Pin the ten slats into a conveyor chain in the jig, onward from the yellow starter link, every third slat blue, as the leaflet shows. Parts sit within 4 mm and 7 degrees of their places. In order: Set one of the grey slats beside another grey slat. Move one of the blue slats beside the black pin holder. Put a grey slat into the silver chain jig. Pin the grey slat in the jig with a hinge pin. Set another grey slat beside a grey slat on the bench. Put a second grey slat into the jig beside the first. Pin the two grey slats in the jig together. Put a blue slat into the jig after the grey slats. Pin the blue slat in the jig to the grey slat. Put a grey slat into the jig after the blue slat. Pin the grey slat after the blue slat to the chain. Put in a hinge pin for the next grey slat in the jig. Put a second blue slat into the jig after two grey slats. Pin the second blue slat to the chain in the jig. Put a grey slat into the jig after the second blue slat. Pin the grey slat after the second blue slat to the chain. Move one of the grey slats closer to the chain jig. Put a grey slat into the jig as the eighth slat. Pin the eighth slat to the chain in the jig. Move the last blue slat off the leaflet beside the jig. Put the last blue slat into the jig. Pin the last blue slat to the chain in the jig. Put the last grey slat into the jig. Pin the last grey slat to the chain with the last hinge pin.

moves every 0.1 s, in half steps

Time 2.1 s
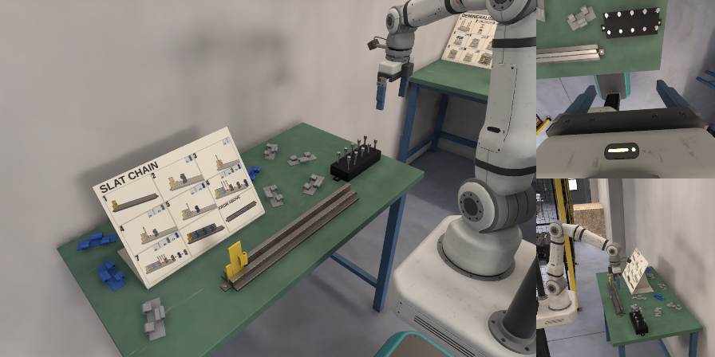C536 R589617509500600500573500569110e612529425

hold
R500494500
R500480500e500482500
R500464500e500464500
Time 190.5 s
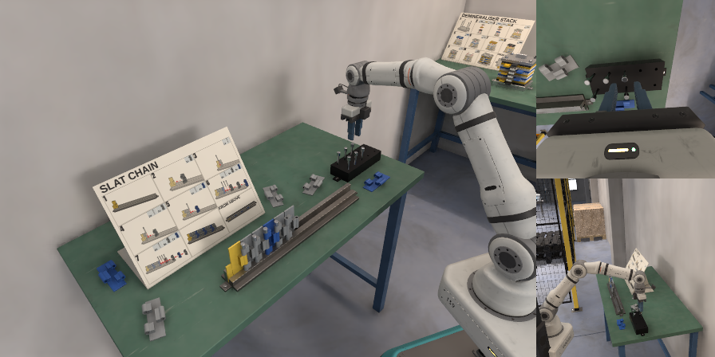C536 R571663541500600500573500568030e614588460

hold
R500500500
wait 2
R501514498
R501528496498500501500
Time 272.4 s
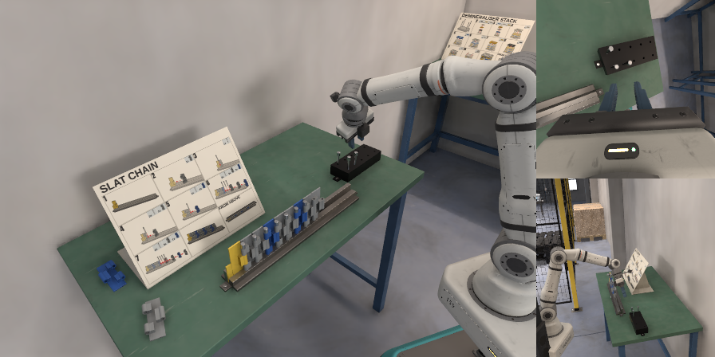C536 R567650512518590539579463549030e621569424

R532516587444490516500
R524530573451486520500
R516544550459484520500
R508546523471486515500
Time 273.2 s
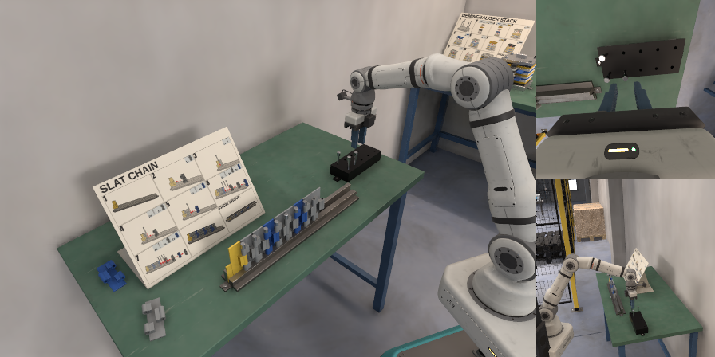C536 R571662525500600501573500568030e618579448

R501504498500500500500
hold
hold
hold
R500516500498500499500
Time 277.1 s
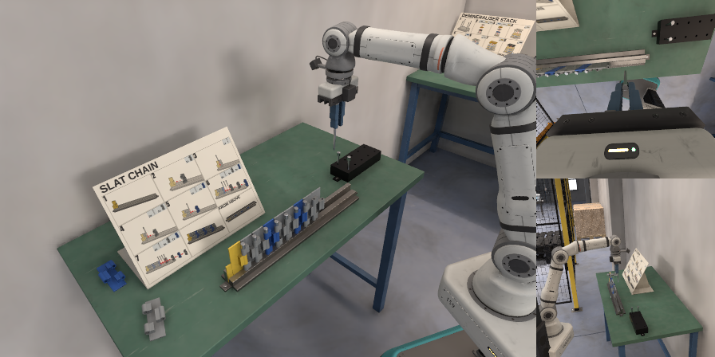C536 R543619478501600500573500568011e617570424

R435526395
R441542403
R454560425
R467570452
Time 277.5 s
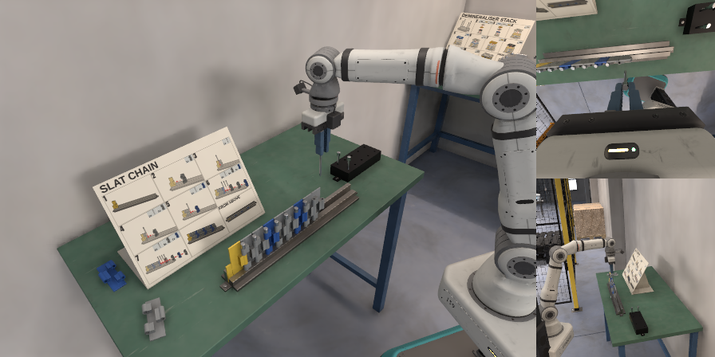C536 R532629459501600500573500568011e615570418

R479562480
R485546496
R491528504
R495518505
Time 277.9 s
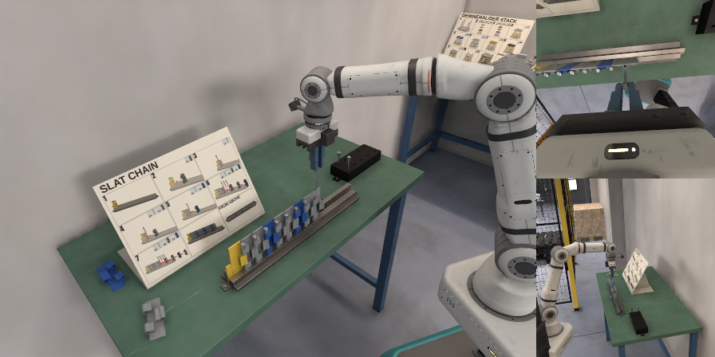C536 R529638458500600500573500568011e613571418

R497508503
hold
hold
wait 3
R500518500
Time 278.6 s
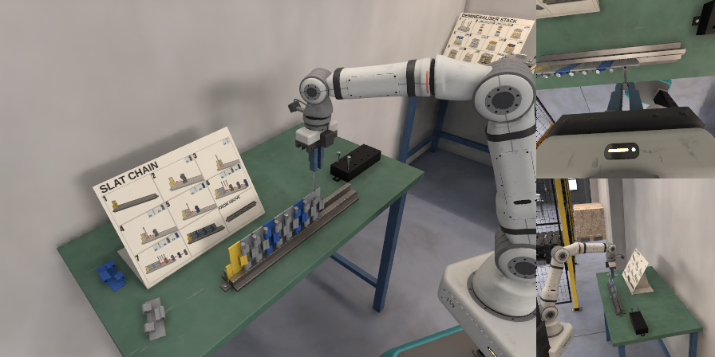C536 R529639458500600500573500568011e612571419

R499534502
R498536501
R500526500
R501522498
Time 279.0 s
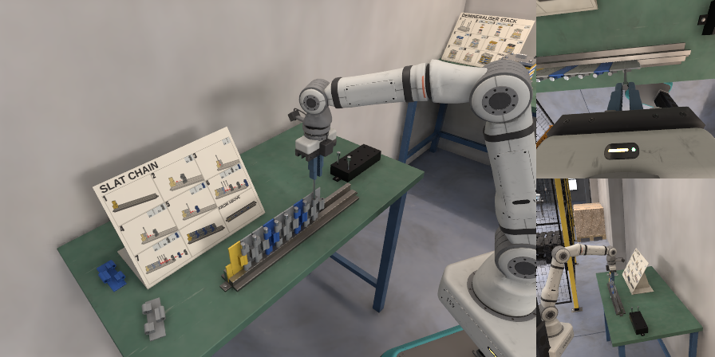C536 R529645458500600500573500568011e611571419

R500524500
R500528500
R500534500
R500542500
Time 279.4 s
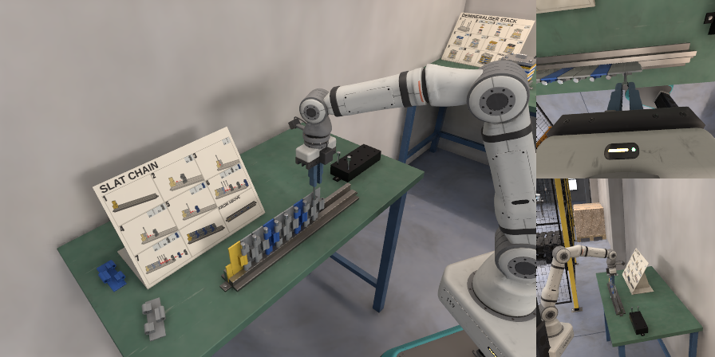C536 R529653458500600500573500568011e610572420

R500546500
R500546500
R500542500
R500534500
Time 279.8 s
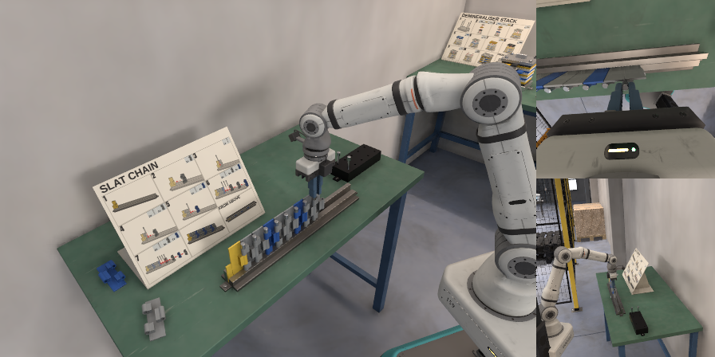C536 R529662458500600499573500568011e608573421

R501524498
R500514500
R500508500
R500504500
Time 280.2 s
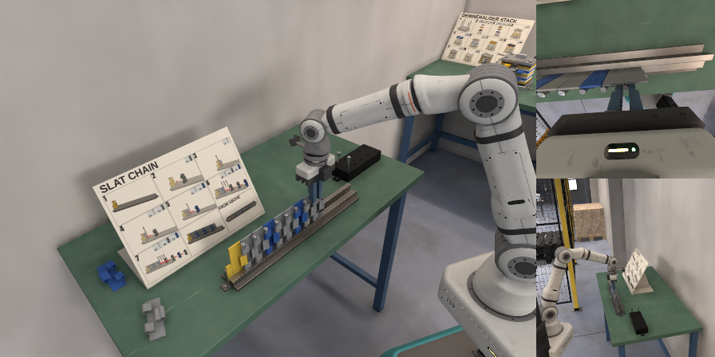C536 R529665458500600500573500568011e607573421

hold
hold
R500502500500498500512
hold
hold
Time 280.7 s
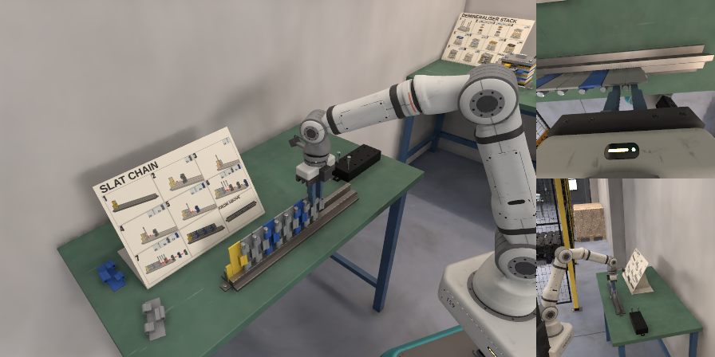C536 R529665458500600500573500569023e607573421

hold
hold
hold
R502480501
R500458500500504500500
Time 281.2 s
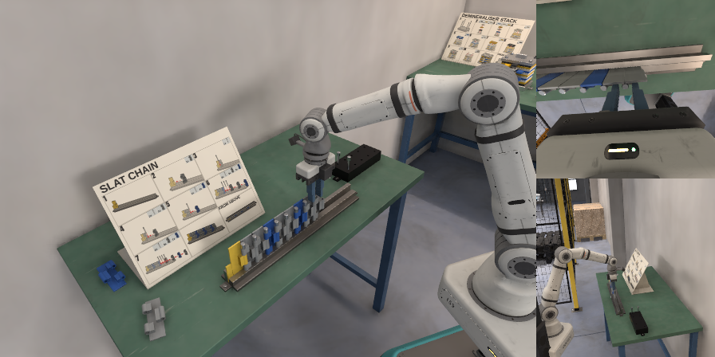C536 R529663458500600500573500568023e607573421

R499440496501514498500
R499434489503528497513
R495432480505540497500
R495436474505544497500
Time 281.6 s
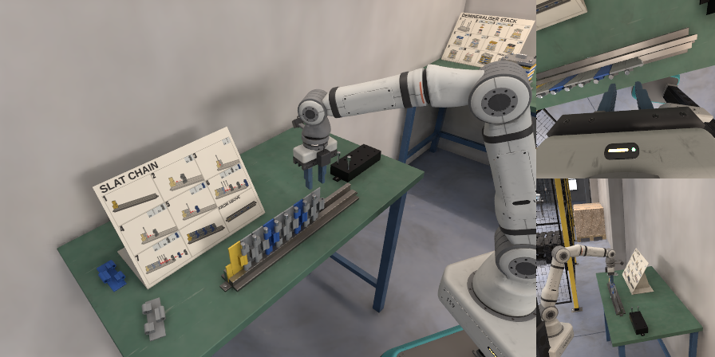C536 R529650456502600502584498554033e610572418

R494452476503538495500
R495464480503528497500
R497476487502518499500
R498484491
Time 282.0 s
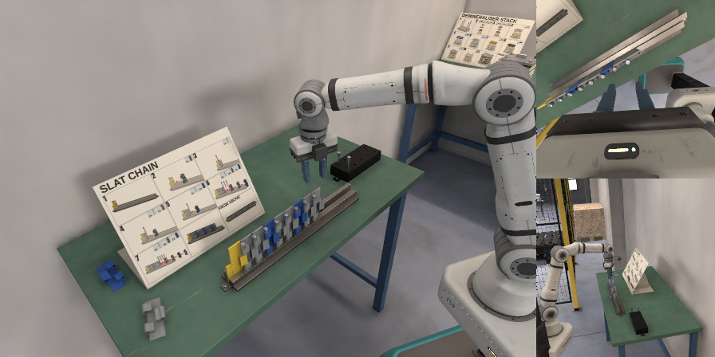C536 R528642451505600504594494533036e610571416

R499492498500502500500
hold
hold
B501500500
B505500502
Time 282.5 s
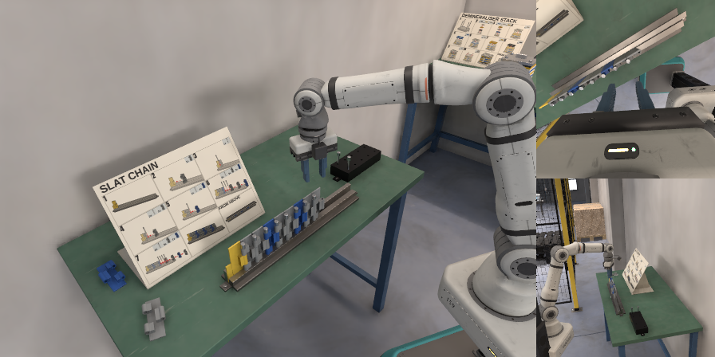C536 R527641451505600503594495533036e610571416

B510500504
B516500506
B522500510
B527501514
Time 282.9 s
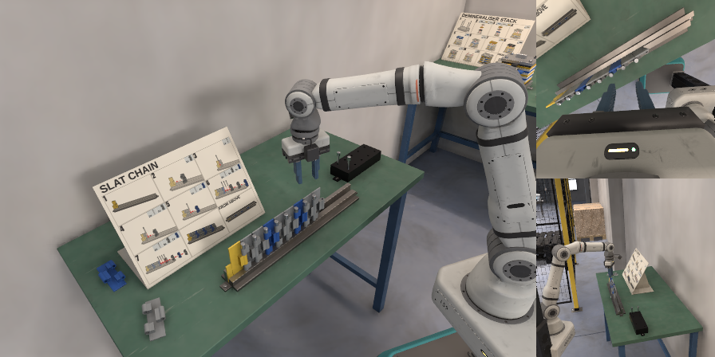C536 R522641450504600503594495533036e604571414

B532501516
B536501517
B541501519
B544502521
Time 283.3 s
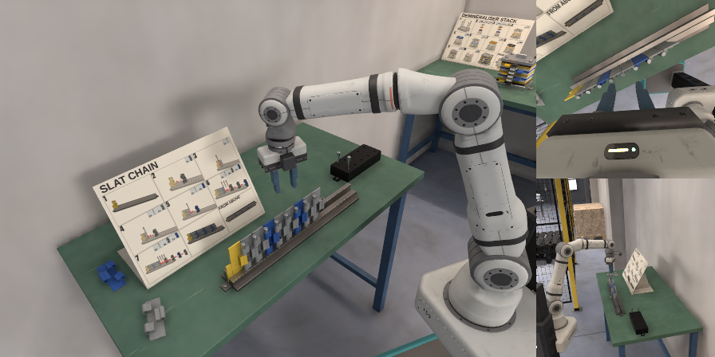C536 R508641441504600504593495536036e590571408

R499500498 B548502521
B551502522
B553502521
B554503522
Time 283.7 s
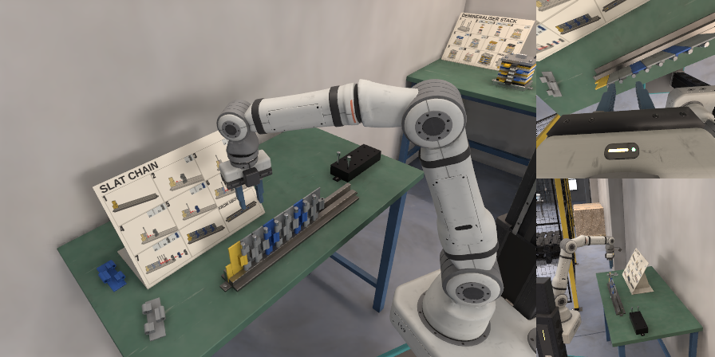C536 R483641425504600504591495541036e570571397

R500500500 B555503522
B556503520
B555503519
B554504517
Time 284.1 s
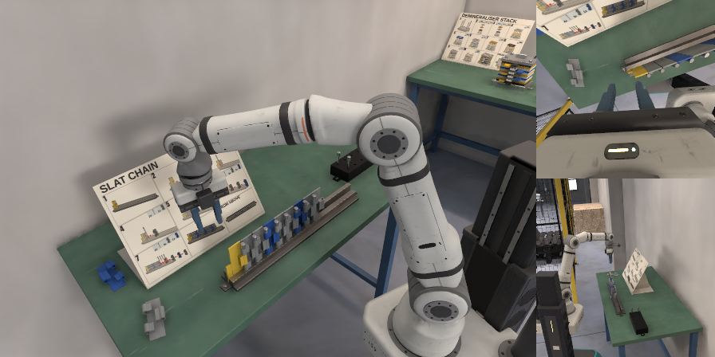C536 R460641407504600504588495547036e548571385

B553504514
B551504512
B548504509
B545504507
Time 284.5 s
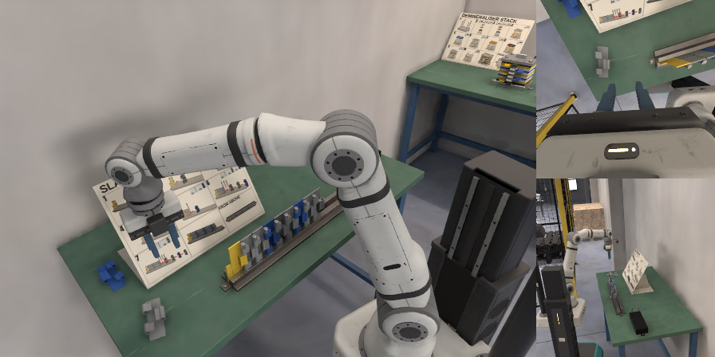C536 R439641389504600504585495552036e528571372

B541504505
B537504504
B533504502
B527504499
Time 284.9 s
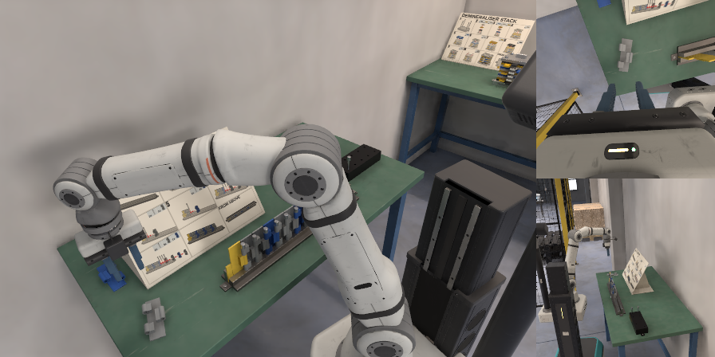C536 R424641375504600505583494556036e514571362

B522505496
R503498503 B517505495
B511505495
B505505494
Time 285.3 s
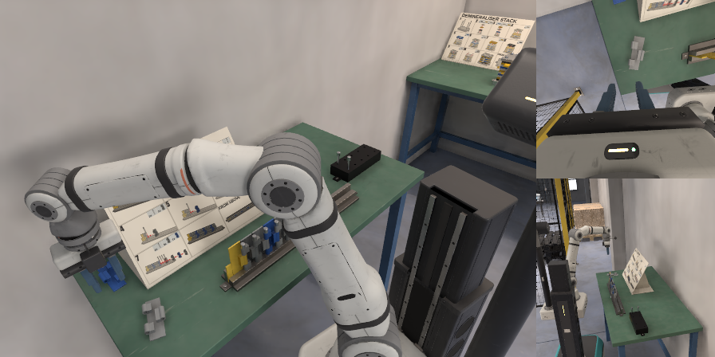C536 R417641370504600505582494557036e507571358

B501505489
B499505476
R501500502 B499505458
R499500502500502500500 B498504440
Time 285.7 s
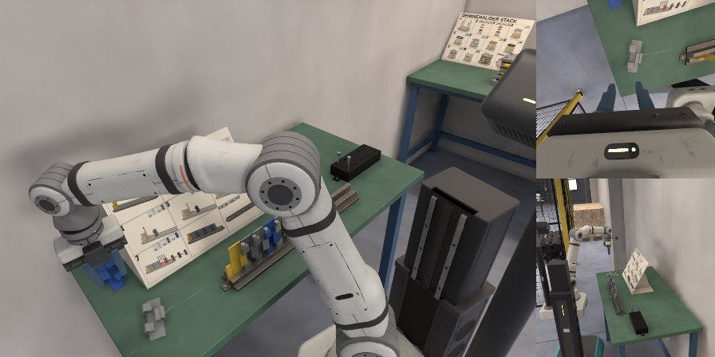C536 R418641375504600504584494553036e507571359

R499500502 B499504424
R501500502 B499503414
B500502412
R499500502 B500502416
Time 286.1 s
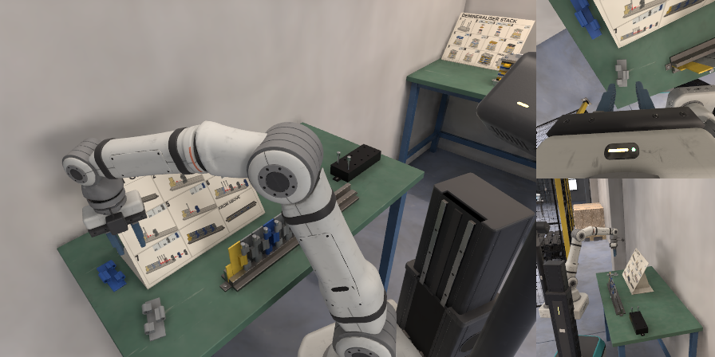C536 R423641396504600504592494539036e508571366

B501500427
B502500444
R499502498
hold
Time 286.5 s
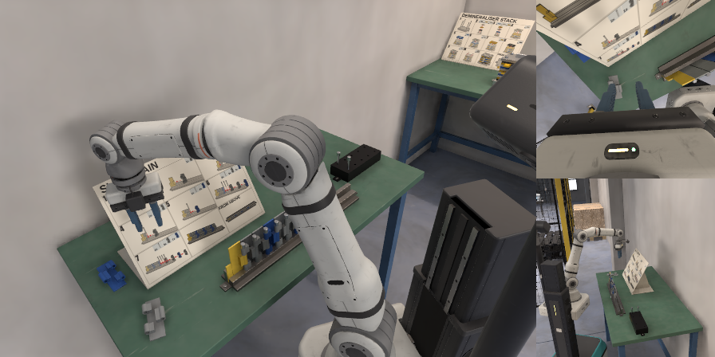C536 R427641411505600503596495528036e509571372

hold
R499500498
hold
hold
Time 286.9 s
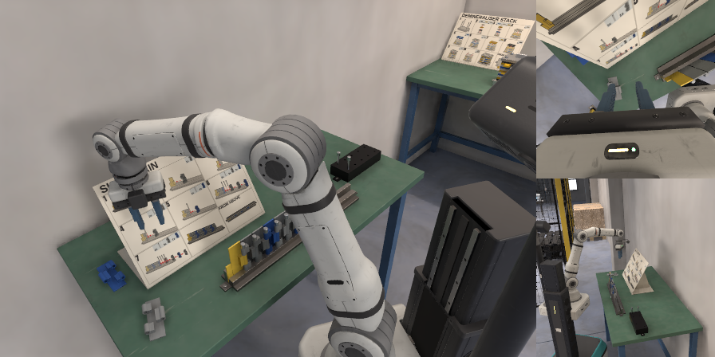C536 R428641412505600503596494527036e509571372

hold
hold
hold
R506504485499492498500 B500500500
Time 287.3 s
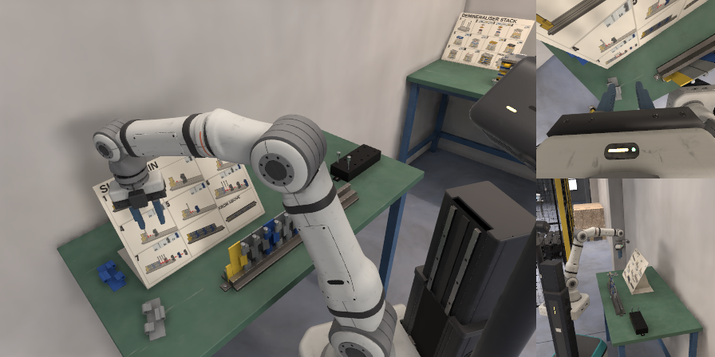C536 R428641412505600503596495527036e509571372

R509510467499482496512
R499518450498466493500
R484528446495454488500
R462534459493446486500
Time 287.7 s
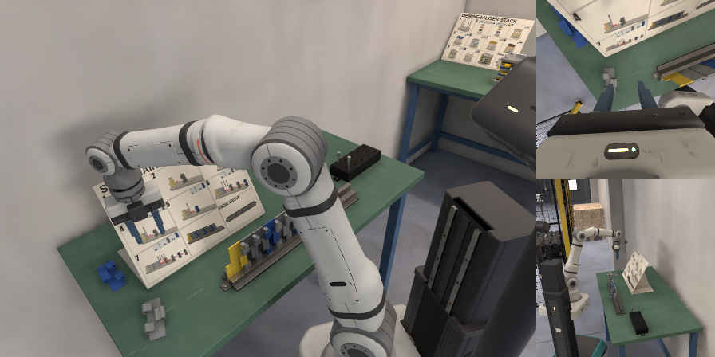C536 R428645403510600503587490548047e508571369

R443534474493440486500
R436532485493438486500
R434528490495440486500
R438526493495440486500
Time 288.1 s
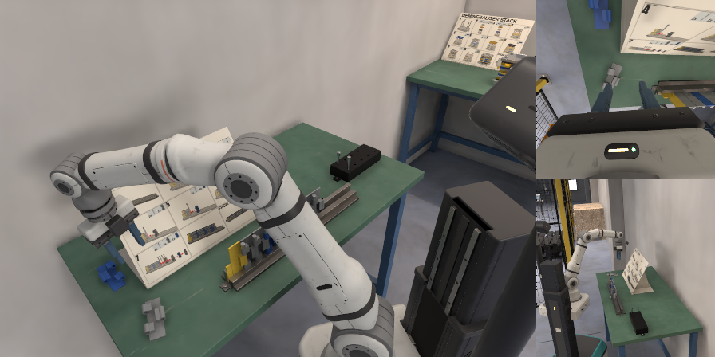C536 R415651399519598505557485581048e492579371

R438526498493440486500
R438528500494440484500
R437528502495438486500
R438526506495438486500
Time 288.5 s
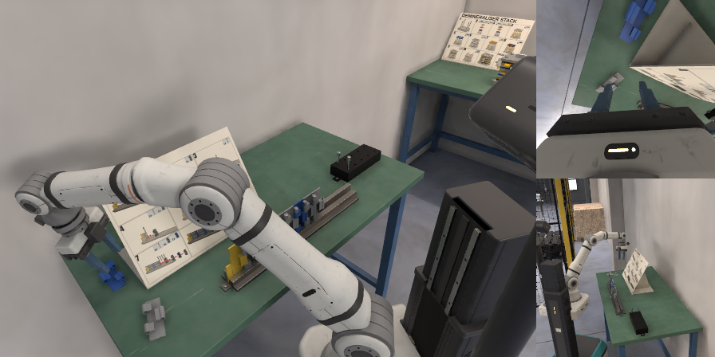C536 R402657398526596511514485598048e476590372

R439526510495440486500
R438528516493440486500
R436528522493438486500
R438530531495438486500
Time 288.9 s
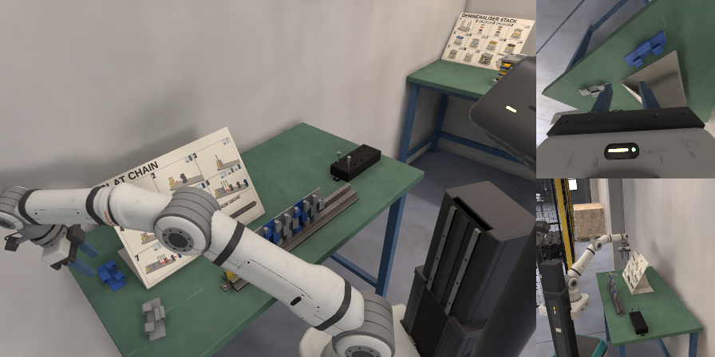C536 R388663402529594519468491594048e462606373

R442536538495442486500
R455542537497448489500
R471548531497456489500
R488542520498466493500
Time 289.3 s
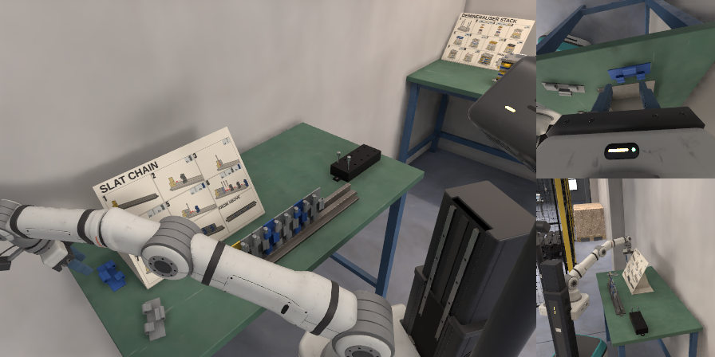C536 R378671409529592527435498576048e452623375

R497536512499478496500
R503520505501488498500
R501514502
R502506501
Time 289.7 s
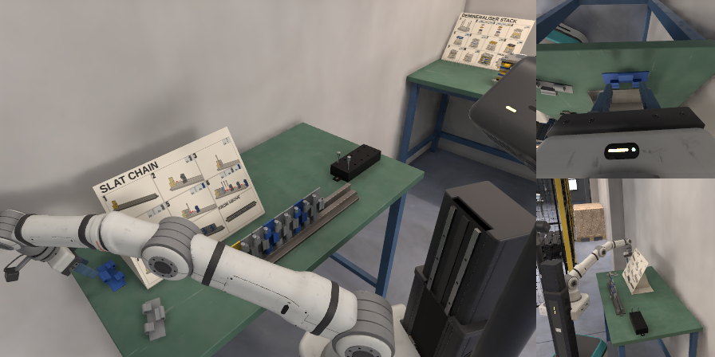C536 R378677410528591530427500568048e453623375

R502502501
hold
R500500500
hold
hold
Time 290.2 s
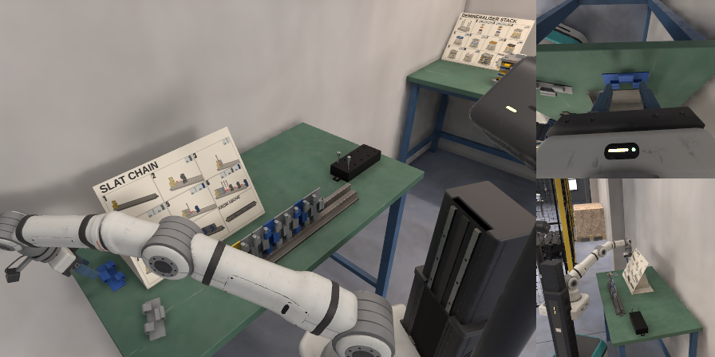C536 R378678410528591530427500568048e453622375

R505514505498504499500
R511530513498508499500
R514538516500508500500
R513538514
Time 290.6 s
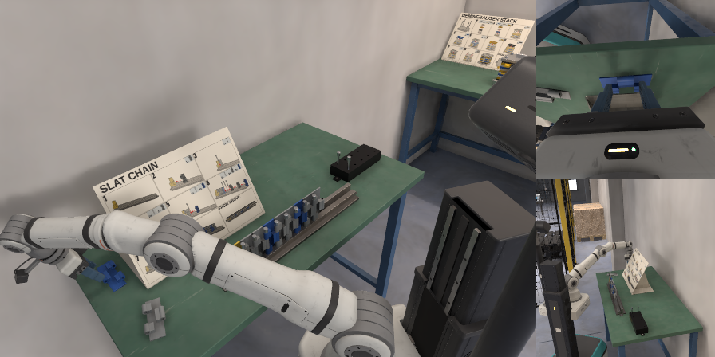C536 R380684413529591529430500571048e453622376

R511534511500502500500
R509528511
R509520506
R505514503
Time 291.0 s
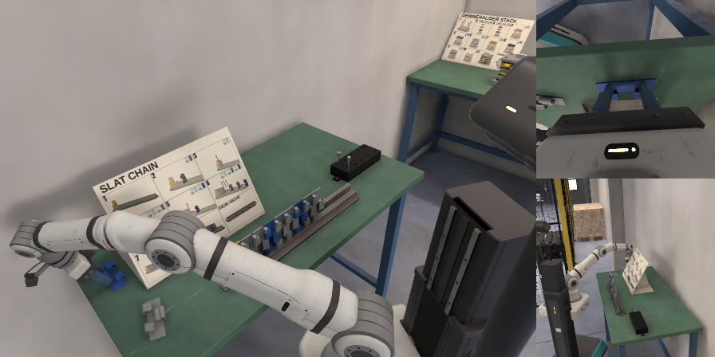C536 R382689415530591528430501572048e454621377

hold
hold
R502498501500500500460
R502498501500500500460
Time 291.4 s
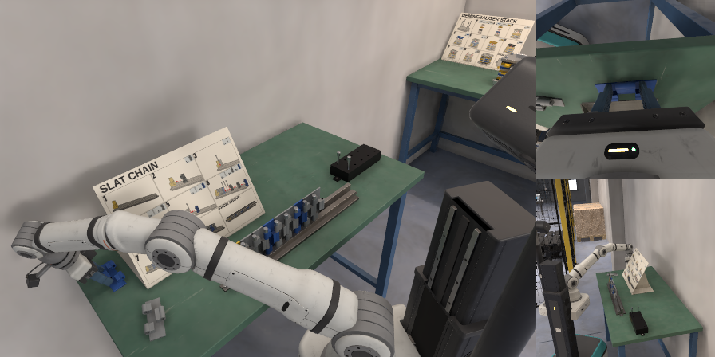C536 R382690415530591528430501572048e454621378

R500500500500500500460
R500500500500500500460
R500500500500500500466
hold
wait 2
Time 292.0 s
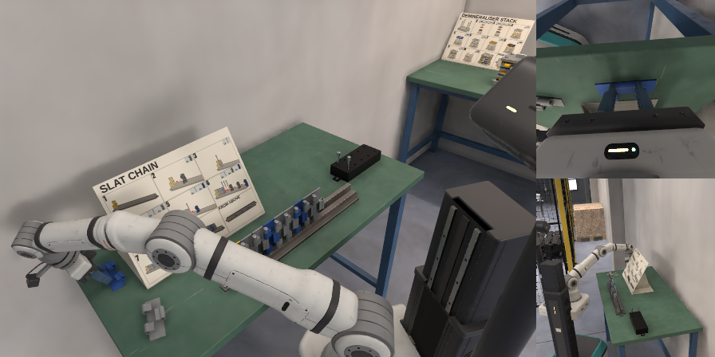C536 R382690415530591528430500572034e454621378

R500482500
R500460500
R500436500500502506500
R500420500501504511500
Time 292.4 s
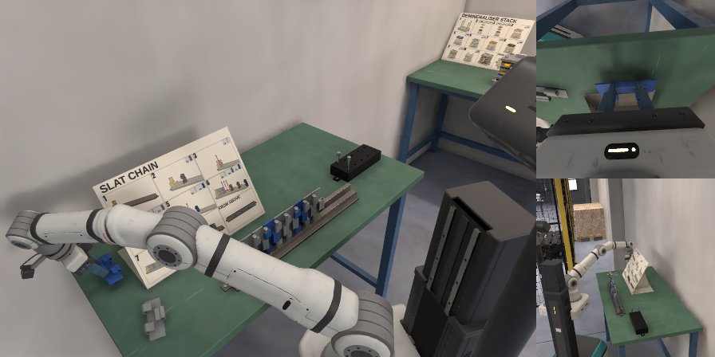C536 R382680415527592528431498572034e455618377

R498398501504506518500
R494382500504510524500
R494374500504512530500
R493372502506512533500
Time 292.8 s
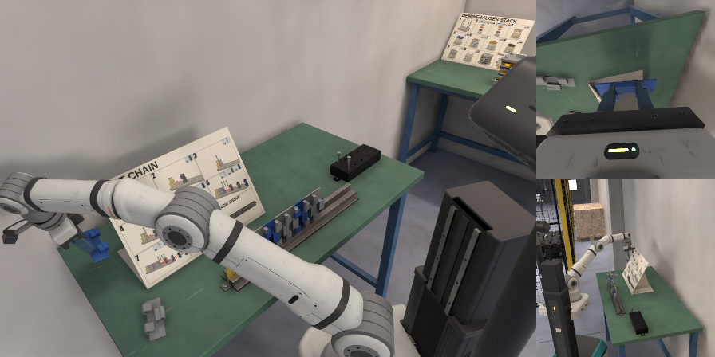C536 R381659415514595529437486576034e463606376

R493370502506514533500
R493370502503514534500
R498372501503514536500
R513380499501514534500
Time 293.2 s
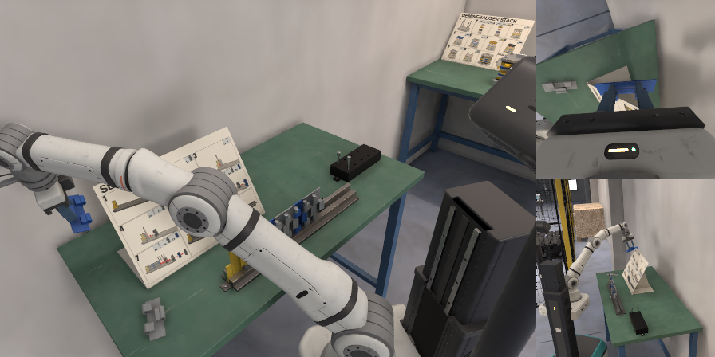C536 R380628415491594532452468582034e472595375

R553410494497516520500
R596446489493518504500
R625472484490520497500
R629490481491520495500
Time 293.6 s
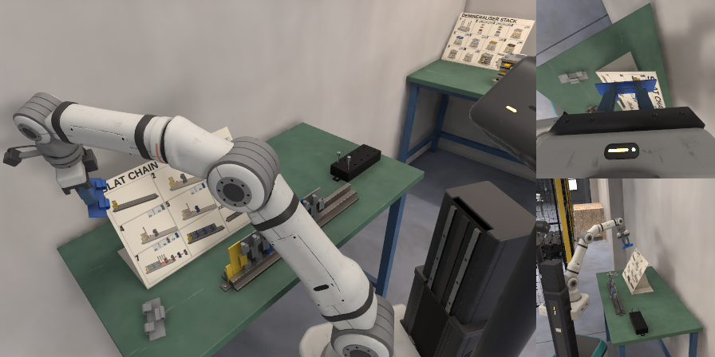C536 R397618413489595529464469588034e491579371

R629510483489520493500
R625528484488522491500
R614554483489522487500
R599580485488522482500
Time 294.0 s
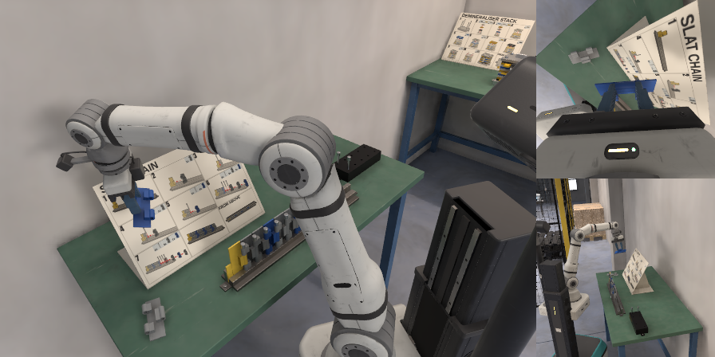C536 R426626410501598522478479595034e512569367

R576602487485522477500
R555616490486520475500
R538624492488518476500
R527624491488518476500
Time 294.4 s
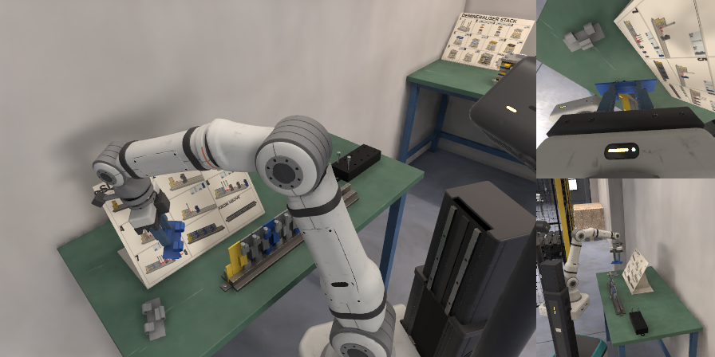C536 R437651407520597511490491599034e511570368

R522624494488518476500
R520622495490516477500
R516606496491512479500
R514586495492510483500
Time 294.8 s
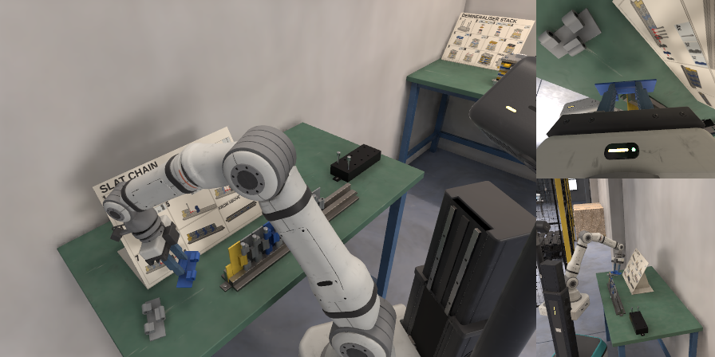C536 R441675406536593501500499600034e497576375

R509562496495508488500
R505544497498504493500
R502530499
R500524500
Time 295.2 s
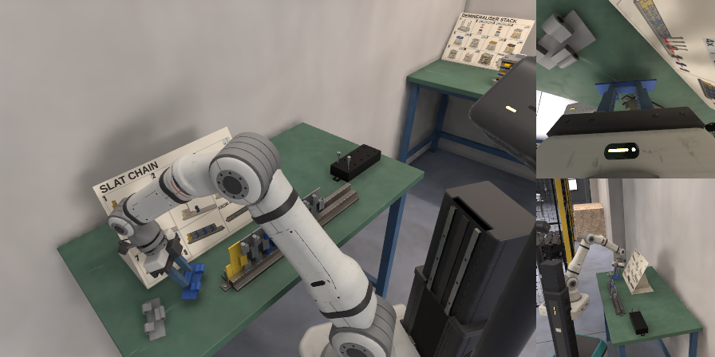C536 R442684406541591499503500600034e491581377

R500522500
R500522500
R500518500
R500514500
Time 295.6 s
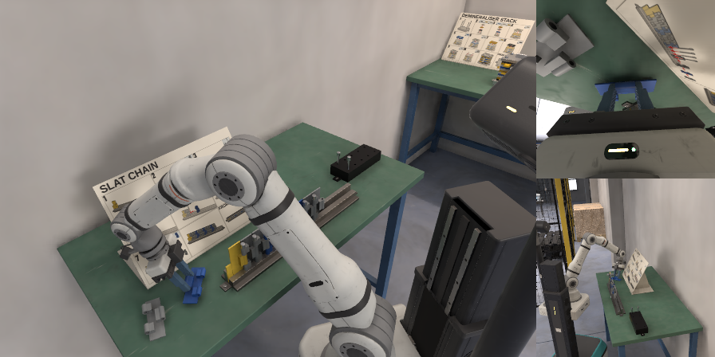C536 R442688406541591499503500600034e489582378

R500512500
R500508500
R500504500
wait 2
R500500500500500500514
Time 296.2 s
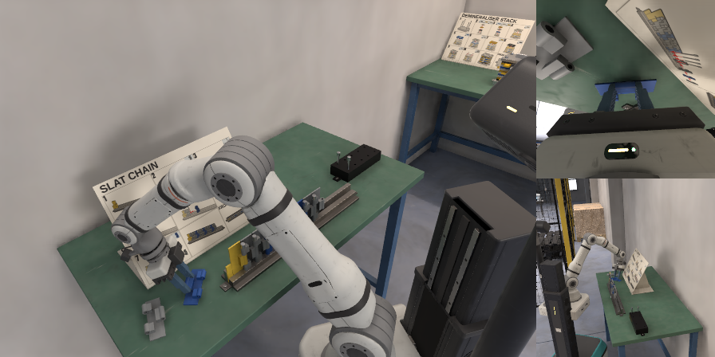C536 R442690406541591499503500600034e488583379

hold
hold
hold
hold
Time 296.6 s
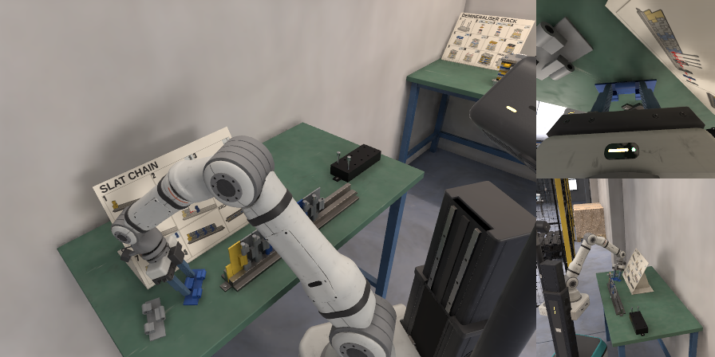C536 R442690406541591499503500600048e488583379

hold
hold
R496480501
R494460500
R491452502500492500500
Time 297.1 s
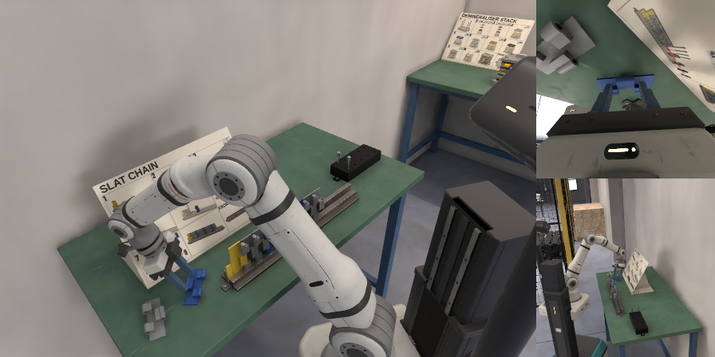C536 R441686406541591499503500600048e489582378

R491456502503480497500
R497466497506462493500
R503476490508446492500
R506486485508438492500
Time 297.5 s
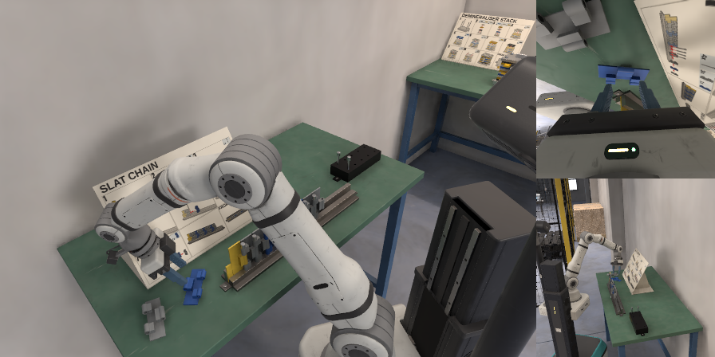C536 R440679405543590513477497597048e492579373

R504490485508436492500
R504492486509434490500
R503492488509434490500
R502494486509436490500
